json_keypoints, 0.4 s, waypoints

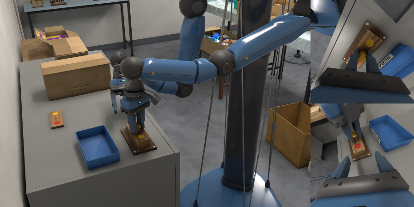R 424 -360 974, 66 48 -57, 58 -81 -1, 75. L 506 -274 957, 0 0 -100, 94 -34 0, 27. Base. Camera 1356 215 1574, -79 -38 -47, -42 91 -4
{"right": {"points": [344.7, -418.0, 1042.7, 396.5, -321.7, 974.0, 451.9, -398.9, 973.4]}, "left": {"points": [505.8, -274.4, 1077.3, 527.7, -282.3, 957.2, 483.6, -266.5, 957.3]}, "base": [0.0, 0.0, 0.000]}

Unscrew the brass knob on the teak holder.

{"right": {"points": [344.8, -418.1, 1042.7, 396.6, -321.8, 974.1, 452.0, -399.0, 973.4]}, "left": {"points": [505.2, -273.8, 1077.0, 520.3, -264.6, 957.0, 490.7, -282.8, 956.9]}, "base": [0.1, 0.1, 0.000]}
